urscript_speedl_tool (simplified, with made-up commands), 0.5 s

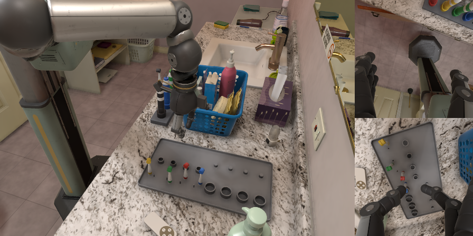R 21 482 530, 2 100 5, 48 -6 87, 25, tips 0 -23 145, 23 99 132, 0 20 147, -23 102 129. L -169 324 1111, 0 100 0, -6 0 -100, 126, tips 0 76 145, 23 -74 147, 0 -74 147, -23 -74 147. Base. Camera 670, 0 64 77, 100 0 0

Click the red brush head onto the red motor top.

right: speedl(in_tool([-0.043, -0.065, 0.111, -0.01, 0.00, 0.19]), a=5)
right: rq_move(204)
right: set_thumb([0.000, 0.000, 0.000])
right: set_index([0.000, -0.005, 0.005])
right: set_middle([0.000, 0.000, 0.000])
right: set_ring([0.000, 0.000, 0.000])
left: speedl(in_tool([0.000, 0.000, 0.000, 0.00, 0.00, 0.00]), a=5)
left: rq_move(0)
left: set_thumb([0.000, 0.000, 0.000])
left: set_index([0.000, 0.000, 0.000])
left: set_middle([0.000, 0.000, 0.000])
left: set_ring([0.000, 0.000, 0.000])
set_base([0.000, 0.000, 0.000])
